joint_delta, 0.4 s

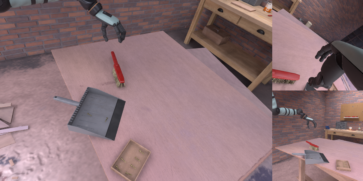R joints -12 18 82 63 -47 -23, 558 -69 1106, 8 -22 -97, 82 -54 18, 57, tips 15 11 124, 24 83 126, 5 83 125, -14 83 121, -36 83 110. Torso joints 575. Base. Camera 222 -725 1536, 44 53 -72, 85 -51 15

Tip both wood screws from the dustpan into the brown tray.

R496437522521547673499t500500500i500500500m500500500r500500500l500500500 B500500500
